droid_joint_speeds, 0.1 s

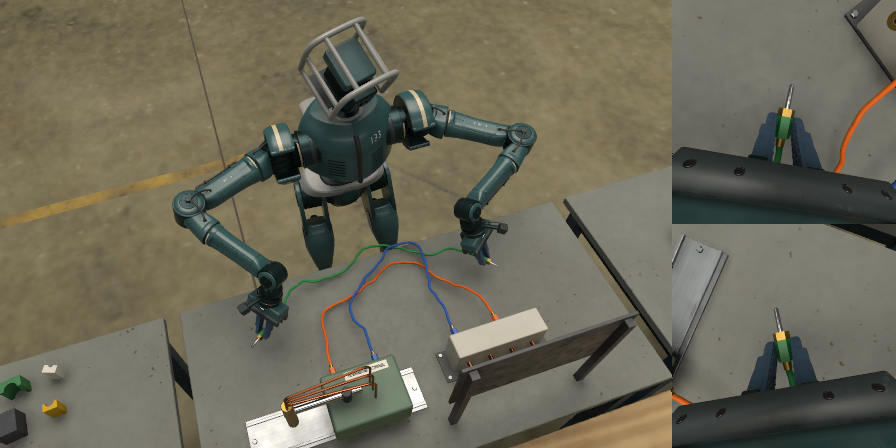R joints 107 65 -115 106 -111 80 -84, 491 -404 959, 27 -34 -90, -79 -61 0, 19. L joints 82 60 -90 119 -121 90 -81, 457 297 929, 32 26 -91, 63 -77 0, 19. Torso joints 392. Base. Camera 1153 -320 2363, -55 13 -82, 30 95 -5

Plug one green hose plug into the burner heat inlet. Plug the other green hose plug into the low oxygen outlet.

[0.14, -0.50, -0.18, -0.06, 0.17, -0.28, -0.25, 1.00, 0.04, -0.06, -0.02, -0.25, -0.05, -0.28, -0.68, 1.00, -0.010, 0.000, 0.000, 0.00]
